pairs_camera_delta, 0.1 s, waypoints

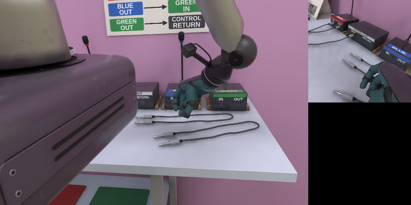R 66 34 690, -38 90 21, -27 -32 91, 12, tips 18 28 106, 18 66 107, 7 44 74, -10 41 66, -22 39 59. Base. Camera 328, -5 -95 -32

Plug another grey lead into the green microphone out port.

position x=+2 y=+29 z=+17 rotation rx=-1.5 ry=-1.0 rz=-0.1 grip=-1 index index_x=+0 index_y=-1 index_z=+0 middle middle_x=+0 middle_y=+0 middle_z=+0 ring ring_x=+0 ring_y=+0 ring_z=-1 little little_x=+0 little_y=+0 little_z=+0
